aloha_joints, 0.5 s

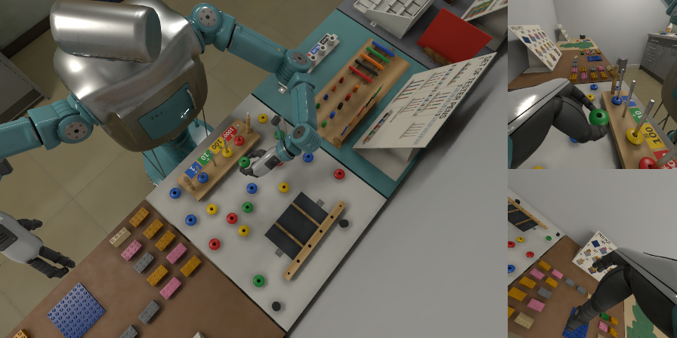R joints 30 114 25 105 113 -88 24, 394 -408 1218, 0 0 -100, 100 0 0, 96, tips 15 -12 123, 21 106 124, 4 106 125. L joints 79 33 -59 85 116 -83 -10, 462 70 944, -60 -19 -77, -31 95 0, 19, tips 15 -23 124, 15 -69 125, 7 -45 65. Torso joints 219. Base. Camera 709 -135 1882, -22 21 -95, 68 73 1
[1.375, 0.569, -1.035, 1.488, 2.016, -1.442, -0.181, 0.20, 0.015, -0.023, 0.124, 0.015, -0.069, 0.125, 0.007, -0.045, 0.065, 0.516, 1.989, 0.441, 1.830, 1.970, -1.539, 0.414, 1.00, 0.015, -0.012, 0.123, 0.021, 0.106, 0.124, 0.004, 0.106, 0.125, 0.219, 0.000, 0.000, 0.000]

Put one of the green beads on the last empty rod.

[1.442, 0.513, -1.019, 1.762, 2.019, -1.365, 0.126, 0.04, 0.016, -0.034, 0.122, 0.016, -0.060, 0.124, 0.007, -0.045, 0.063, 0.516, 1.989, 0.441, 1.830, 1.970, -1.539, 0.414, 1.00, 0.015, -0.012, 0.123, 0.021, 0.106, 0.124, 0.004, 0.106, 0.125, 0.219, 0.000, 0.000, 0.000]
